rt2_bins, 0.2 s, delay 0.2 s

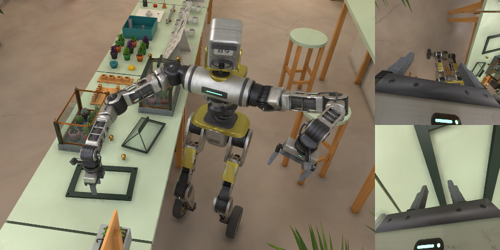R 551 -360 63, 0 0 -100, -95 -32 0, 50. L 419 375 382, 0 -26 -97, 0 -97 26, 110. Base. Camera 1348 355 1315, -70 -27 -66, -39 92 4

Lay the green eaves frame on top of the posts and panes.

0 128 128 128 128 128 128 140 128 128 128 128 128 128 0 128 128 128
